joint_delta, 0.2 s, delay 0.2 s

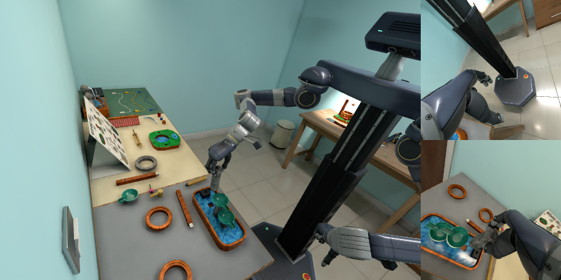R joints 56 68 -93 108 38 -71 56, 505 -191 239, 0 0 -100, 100 0 0, 27, tips 15 25 124, 24 67 126, 6 67 125, -10 41 58, -22 41 52. L joints 66 57 -101 97 91 -100 -111, 294 213 151, -2 0 -100, 85 52 -1, 80, tips 15 1 124, 24 -94 126, 7 -94 126, -10 -40 66, -21 -39 59. Torso joints 690. Base. Camera 904 294 789, -48 -69 -55, -86 49 14

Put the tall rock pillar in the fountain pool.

R522432420458411570510485t501508499i499496499m500497499r500500500l501500501 L500500499500499501500499t500500500i500501500m500500500r500500500l500500499 B500500500
